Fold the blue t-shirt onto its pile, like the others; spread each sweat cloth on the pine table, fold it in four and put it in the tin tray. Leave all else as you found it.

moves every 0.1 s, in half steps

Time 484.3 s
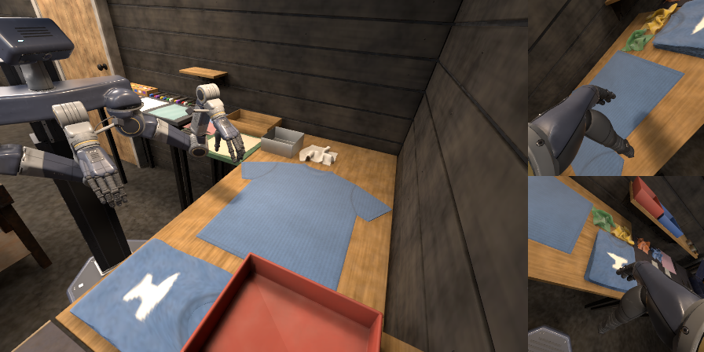C533 R391614396500600500573500431096t515488623i521606624m504606625r487607622l472604602e348629440 L466613461500600500427500569096t515512623i521394624m504394625r487393622l472396602e426629508

R498498500 L496498499
B501503502
R496500499 L498498500 B505511508
B509522515
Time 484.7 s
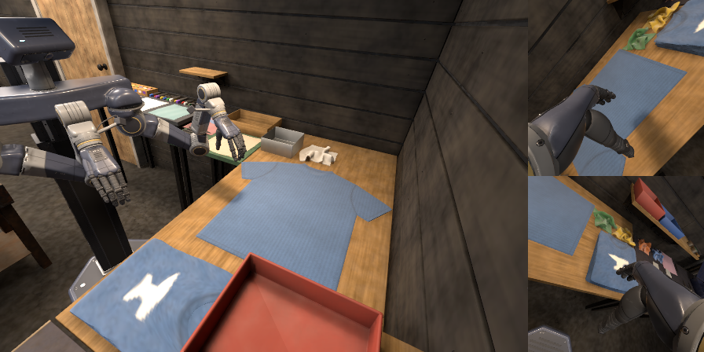C533 R394614398500600500574500433096t515488623i521606624m504606625r487607622l472604602e350629441 L468613464500600500426500567096t515512623i521394624m504394625r487393622l472396602e427629509

B513533522
B516542527
B519549532
B520554535
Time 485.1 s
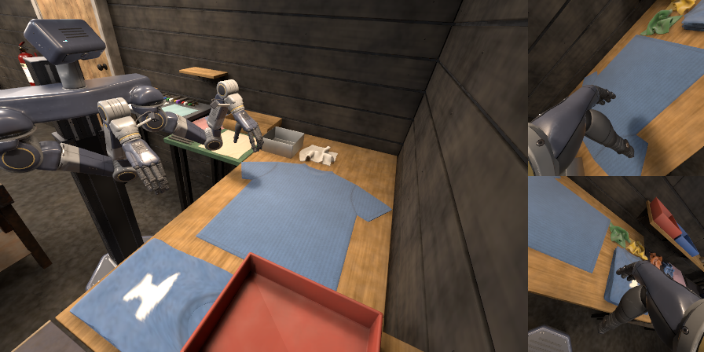C533 R415614412500600500579500438096t515488623i521606624m504606625r487607622l472604602e368629452 L484613483500600500421500562096t515512623i521394624m504394625r487393622l472396602e439629526

B521556537
B521556537
B520554536
B519549533
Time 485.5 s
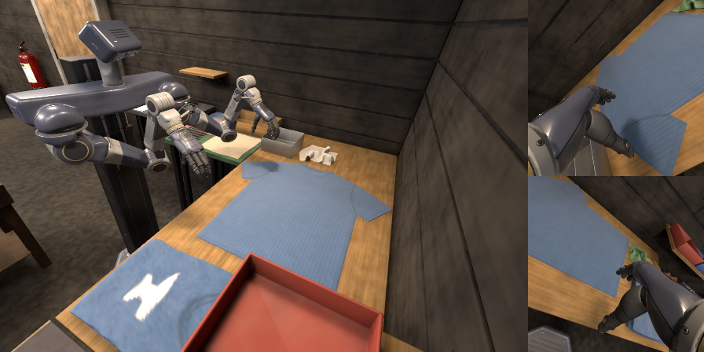C533 R445614438500600500586500449096t515488623i521606624m504606625r487607622l472604602e391629470 L504614518500600500414500551096t515512623i521394624m504394625r487393622l472396602e453629552

B517542529
B513534523
B509525516
B505513509
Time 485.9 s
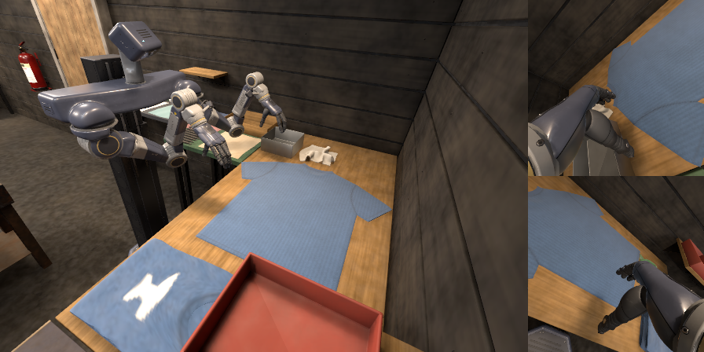C533 R458614452500600500589500454096t515488623i521606624m504606625r487607622l472604602e404629482 L513614535500600500411500546096t515512623i521394624m504394625r487393622l472396602e461629569

hold
R495498495
hold
hold
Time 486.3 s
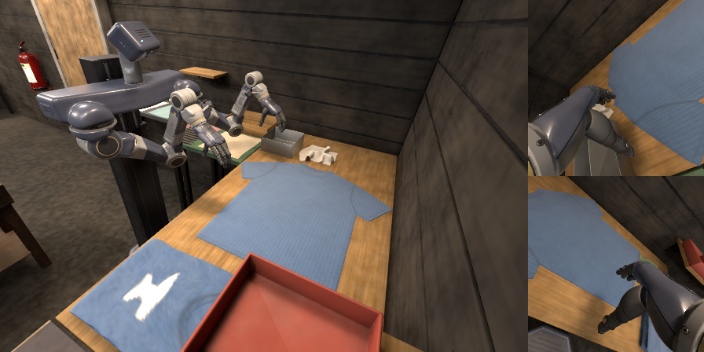C533 R458614452500600500589500454096t515488623i521606624m504606625r487607622l472604602e405629483 L512613535500600500411500546096t515512623i521394624m504394625r487393622l472396602e461629570

hold
hold
hold
hold
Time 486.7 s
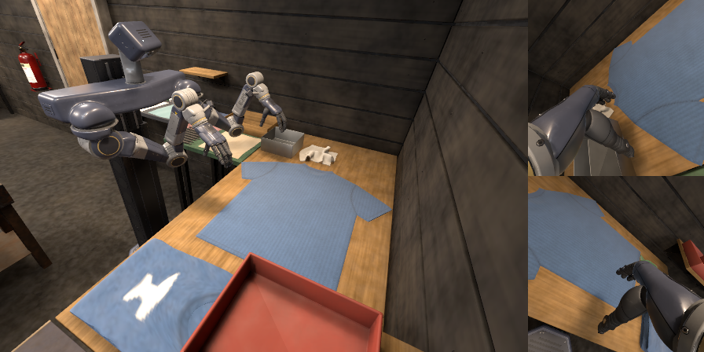C533 R459614453500600500589500455096t515488623i521606624m504606625r487607622l472604602e405629483 L513613536500600500411500545096t515512623i521394624m504394625r487393622l472396602e461629570

R496496499 L496494499
R498484500e500486500 L498484500e500486500
R498468500e500468500 L498468500e498470500
R498456500e502456500 L498454500e500458500
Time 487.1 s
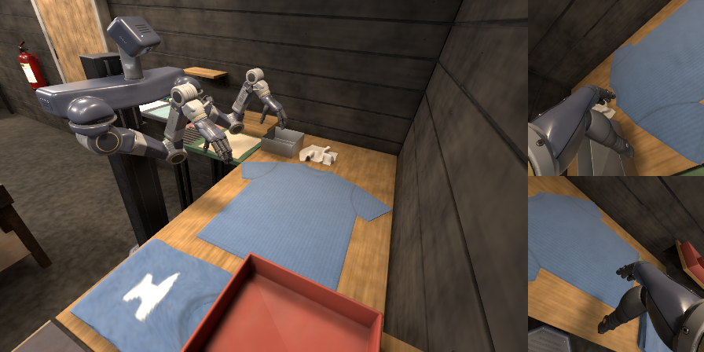C533 R459609453500600500589500455096t515488623i521606624m504606625r487607622l472604602e405625483 L513608536500600500411500545096t515512623i521394624m504394625r487393622l472396602e461625570

R496448499e506450501 L496446499e506452501
R496452497e504454501 L496450497e504454501
R498458498e502458500 L496456497e500458500
R498460500e500460500 L498460500e498462500
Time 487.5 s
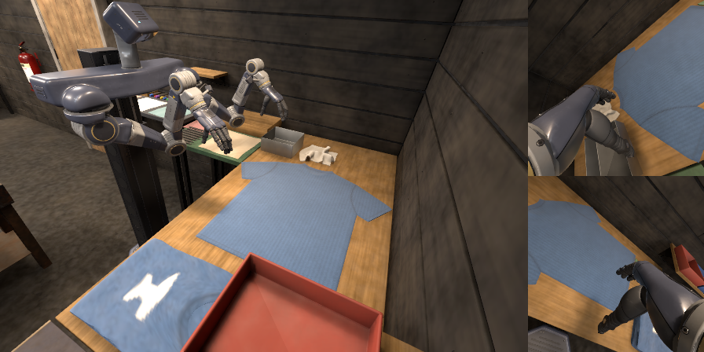C533 R459598453500600500589500455096t515488623i521606624m504606625r487607622l472604602e406615483 L513598536500600500411500545096t515512623i521394624m504394625r487393622l472396602e462615570

R496462499e498464500 L498462500e496464499
R496472499e493472497 L496472499e492472498
Re493486497
hold
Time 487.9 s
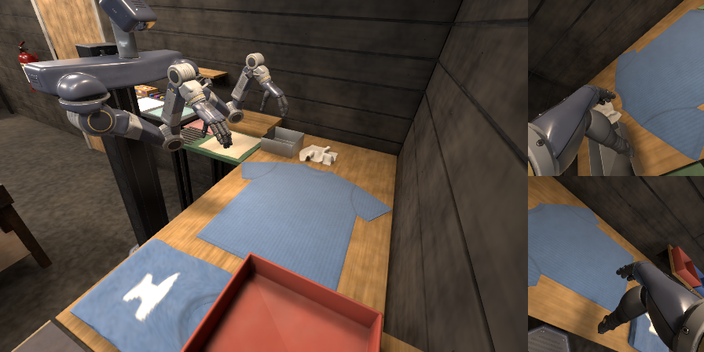C533 R459594453500600500589500454096t515488623i521606624m504606625r487607622l472604602e405609483 L513593536500600500411500545096t515512623i521394624m504394625r487393622l472396602e461609570

L498498500
hold
hold
R496502489t500503501i500497501m500497500r500497500l500498501 L490504498t500497501i500503501m500503500r500503500l500502501
